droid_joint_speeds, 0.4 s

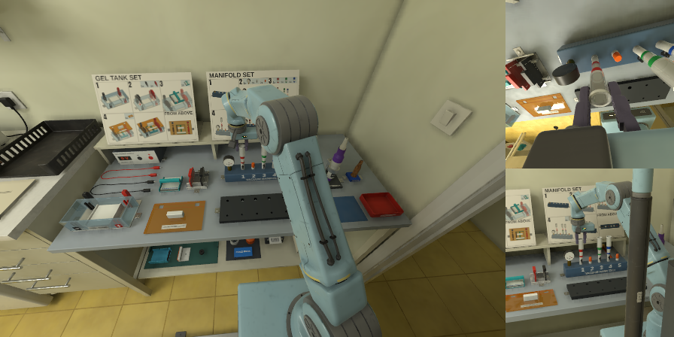R joints -20 38 -1 74 -22 80 -5, 623 193 173, 0 0 -100, 1 -100 0, 25. Torso joints 445. Base. Head -4 44. Camera 21 179 636, 72 -5 -70, -7 -100 0

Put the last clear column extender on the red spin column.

[0.00, -0.01, 0.00, 0.01, 0.01, -0.01, 0.01, 0.43, 0.000, 0.000, 0.000, 0.000, 0.00, 0.00]
